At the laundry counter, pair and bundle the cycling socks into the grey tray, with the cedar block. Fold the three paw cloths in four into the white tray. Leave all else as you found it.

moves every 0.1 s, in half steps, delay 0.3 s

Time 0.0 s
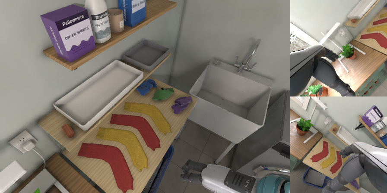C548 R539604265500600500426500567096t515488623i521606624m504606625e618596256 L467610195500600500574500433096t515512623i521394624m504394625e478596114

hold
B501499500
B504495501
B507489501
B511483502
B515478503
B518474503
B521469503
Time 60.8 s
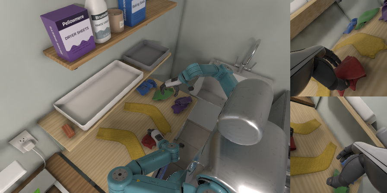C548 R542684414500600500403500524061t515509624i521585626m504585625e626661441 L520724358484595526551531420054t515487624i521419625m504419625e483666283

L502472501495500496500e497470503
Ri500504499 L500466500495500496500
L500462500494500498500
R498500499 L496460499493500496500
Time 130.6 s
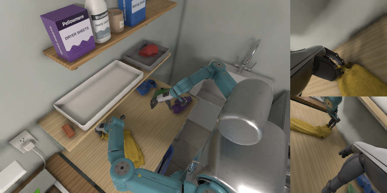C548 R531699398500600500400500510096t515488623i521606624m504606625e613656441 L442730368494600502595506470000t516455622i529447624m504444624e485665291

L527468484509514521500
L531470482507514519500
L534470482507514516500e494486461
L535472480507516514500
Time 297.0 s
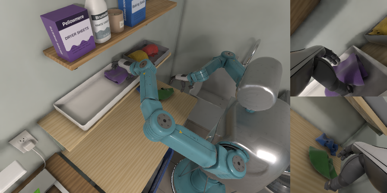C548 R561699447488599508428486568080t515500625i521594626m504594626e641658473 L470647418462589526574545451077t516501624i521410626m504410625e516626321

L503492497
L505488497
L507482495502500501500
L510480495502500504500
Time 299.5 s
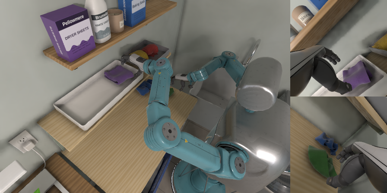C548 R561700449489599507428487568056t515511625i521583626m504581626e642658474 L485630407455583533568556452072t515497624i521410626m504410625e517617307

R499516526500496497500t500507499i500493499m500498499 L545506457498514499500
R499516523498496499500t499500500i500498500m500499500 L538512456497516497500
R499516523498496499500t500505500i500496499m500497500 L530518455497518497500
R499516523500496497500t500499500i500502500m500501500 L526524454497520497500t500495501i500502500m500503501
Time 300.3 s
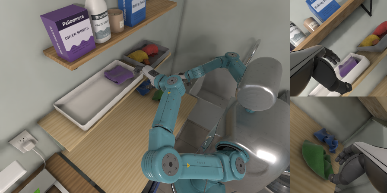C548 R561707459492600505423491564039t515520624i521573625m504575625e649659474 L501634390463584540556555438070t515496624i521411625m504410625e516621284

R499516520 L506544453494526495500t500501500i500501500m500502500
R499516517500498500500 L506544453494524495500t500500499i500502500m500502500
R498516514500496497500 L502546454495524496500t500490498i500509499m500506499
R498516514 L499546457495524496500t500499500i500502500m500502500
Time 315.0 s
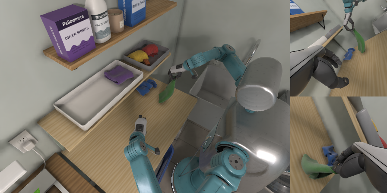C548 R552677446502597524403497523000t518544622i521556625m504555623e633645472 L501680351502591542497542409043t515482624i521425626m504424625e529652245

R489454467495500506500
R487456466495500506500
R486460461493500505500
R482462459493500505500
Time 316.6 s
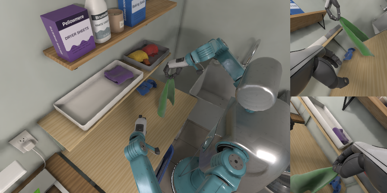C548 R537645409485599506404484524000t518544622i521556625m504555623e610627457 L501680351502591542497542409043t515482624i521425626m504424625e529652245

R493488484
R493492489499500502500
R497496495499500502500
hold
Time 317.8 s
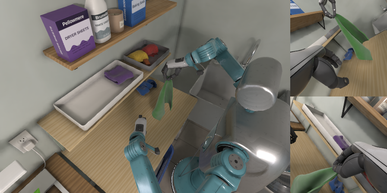C548 R534640402480598502405480524000t518544622i521556625m504555623e606624452 L501680351502591542497542409043t515482624i521425626m504424625e529652245

hold
hold
hold
hold
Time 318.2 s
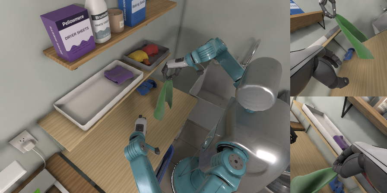C548 R534640402480598502405481524000t518544622i521556625m504555623e606624452 L501680351502591542497542409043t515482624i521425626m504424625e529652245

hold
hold
hold
hold
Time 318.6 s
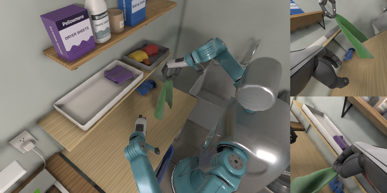C548 R534640402480598502405481524000t518544622i521556625m504555623e606624452 L501680351502591542497542409043t515482624i521425626m504424625e529652245

hold
hold
hold
hold
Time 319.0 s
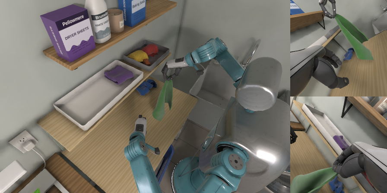C548 R534640402480598502405481524000t518544622i521556625m504555623e606624452 L501680351502591542497542409043t515482624i521425626m504424625e529652245

hold
hold
hold
hold
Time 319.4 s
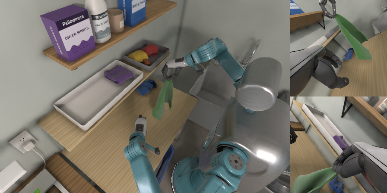C548 R534640402480598502405480524000t518544622i521556625m504555623e606624452 L501680351502591542497542409043t515482624i521425626m504424625e529652245

hold
hold
hold
Rm500498500
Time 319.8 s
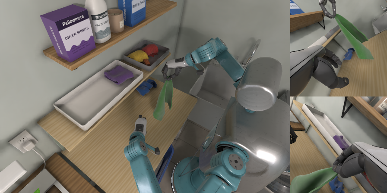C548 R534640402480598502405481524000t518544622i521556625m504555623e606624452 L501680351502591542497542409043t515482624i521425626m504424625e529652245

hold
hold
Rt500511495
Rm500498499
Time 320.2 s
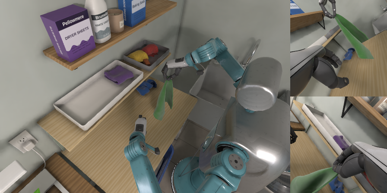C548 R534640402480598502405481524000t518544622i521556625m504554623e606624452 L501680351502591542497542409043t515482624i521425626m504424625e529652245

hold
hold
hold
hold
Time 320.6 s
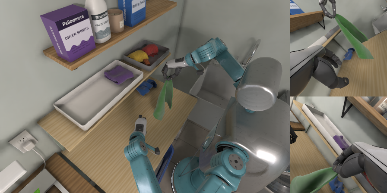C548 R534640402480598502405480524000t518544622i521556625m504554623e606624452 L501680351502591542497542409043t515482624i521425626m504424625e529652245

hold
hold
hold
hold
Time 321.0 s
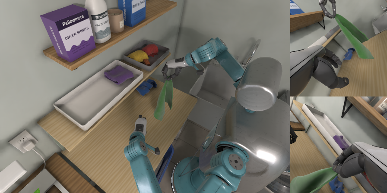C548 R534640402480598502405480524000t518545622i521556625m504554623e606624452 L501680351502591542497542409043t515482624i521425626m504424625e529652245

hold
hold
hold
hold
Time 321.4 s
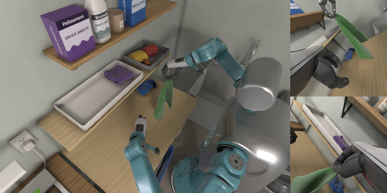C548 R534640402480598502405480524000t518545622i521556625m504554623e606624452 L501680351502591542497542409043t515482624i521425626m504424625e529652245

hold
hold
hold
hold
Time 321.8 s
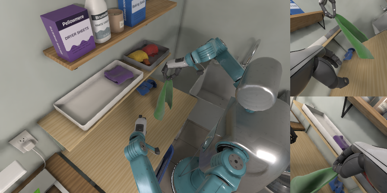C548 R534640402480598502405480524000t518545622i521556625m504554623e606624452 L501680351502591542497542409043t515482624i521425626m504424625e529652245

hold
hold
hold
hold
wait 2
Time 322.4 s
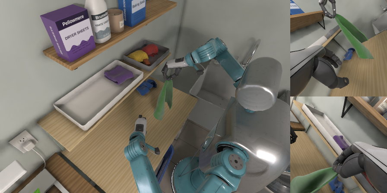C548 R534640402480598502405481524000t518545622i521556625m504554623e606624452 L501680351502591542497542409043t515482624i521425626m504424625e529652245

hold
hold
hold
hold
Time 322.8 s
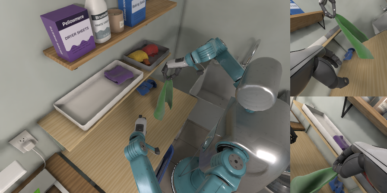C548 R534640402480598502405480524000t518545622i521556625m504554623e606624452 L501680351502591542497542409043t515482624i521425626m504424625e529652245

hold
hold
hold
hold
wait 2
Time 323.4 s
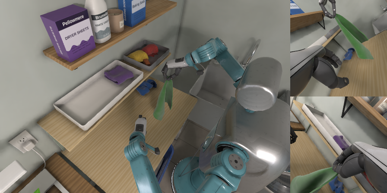C548 R534640402480598502405481524000t518545622i521556625m504554623e606624452 L501680351502591542497542409043t515482624i521425626m504424625e529652245

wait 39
R500500500498502499500 L502500501
R502500501497504500500 L500502503500498497500
R502500504497508500500 L500502506501496493500
R502502507494512500500 L504502508502494491500
R502502507492514501500 L505502510501492490500
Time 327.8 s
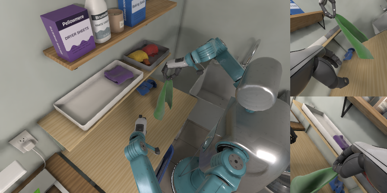C548 R534640402481598502405481525000t518545622i521556625m504554623e605624452 L502680351502591542498542409043t515482624i521425626m504424625e529652245

R504502508492516501500 L505502512500492487500
R504502511490520502500 L505504515503490484500
R505502512489524501500 L505506515501490483500
R504502511489524501500 L507504516501490483500
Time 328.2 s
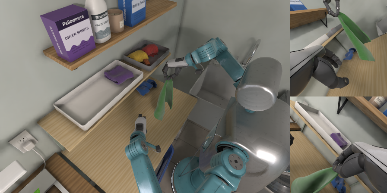C548 R534641403480598499408482535000t518545622i521556625m504554623e606624452 L502681353506590543505543410043t515482624i521425626m504424625e528652246

R504502511489522501500 L507504516501488483500
R504502511487522502500 L507504516503488481500
R507502511489524501500 L507504516503488481500
R507502511489524501500 L507504516501488483500
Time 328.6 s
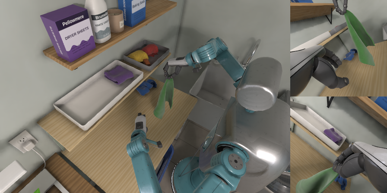C548 R535641406478597494416484551000t518545622i521556625m504554623e606623452 L504682357514588545518542411043t515482624i521425626m504424625e527652247

R504502511489522501500e511484499 L505504515501488483500
R504502511489522501500e518476500 L505504515501490483500
R505500512487524502500 L507504516503490484500
R505502512487524502500 L507504516501488483500
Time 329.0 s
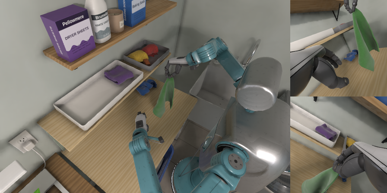C548 R536642408476596489426489566000t518545622i521556625m504554623e606623452 L506682360522585547531540414043t515482624i521425626m504424625e525652249

R504504511489522501500e508488499 L507506516503488481500
R504502511490522499500e512478495 L505504515503488481500
R505500510487524500500e510482495 L505504515501488483500
R505502510487524500500e510484495 L507504516501490483500
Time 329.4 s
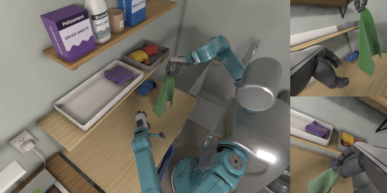C548 R537642410472595485439495579000t518545622i521556625m504554623e609620453 L507683364529581551543536417043t515482624i521425626m504424625e524652250

R502502513488522498500e511480493 L509506518503490481500
R501502511487522497500e505486494 L507506516503488481500
R502502510487522497500e500496497 L507504516501488483500
R504504508487522497500e502490494 L507504516501488483500
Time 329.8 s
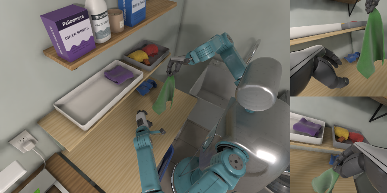C548 R538642413470594482453502588000t518545621i521556625m504554623e611616452 L509684368535576554554531422043t515482624i521425626m504424625e523651252

R502502510487522497500t499511496e509482492 L505504515501488483500
R502500510487522497500e505488494 L507504516503488481500
R502502510487522497500e500498497 L507506516503488481500
R502504510487522497500i500491496e498500499 L507506516503488481500
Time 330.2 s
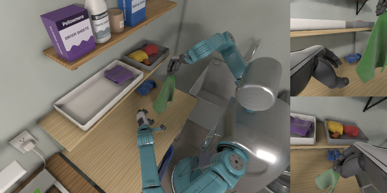C548 R538643415469592477469513594000t518545621i521555625m504554623e612614451 L511685371540570559565524428043t515482624i521425626m504424625e521650254

R502502510487522497500m501497499e502490494 L507506516503488481500
R502502510487522497500e508484494 L507504516501488483500
R502502510487522497500i499490496e504490495 L508504515500488482500
R502502510490520497500t499511495m500496499 L507504514501490483500
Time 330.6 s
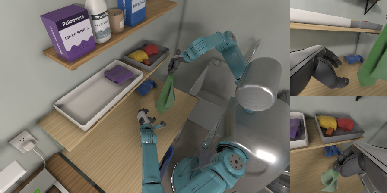C548 R538643416466590473485523596000t518546622i521554624m504555623e613613450 L512686375544563564574515434043t515482624i521425626m504424625e519650257

R502502510490518497500 L507504514503490484500
R502502507491514498500 L504504511502492486500
R502502504493512499500 L504502508501494490500
R502502504496508499500 L503500505500496494500
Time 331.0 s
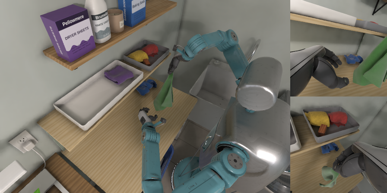C548 R539644418464589471501531595000t518545622i521554624m504555624e613610449 L514686378546557568580506440043t515482624i521425626m504424625e518652259

R500500503496506499500 L502502504501496496500
hold
hold
hold
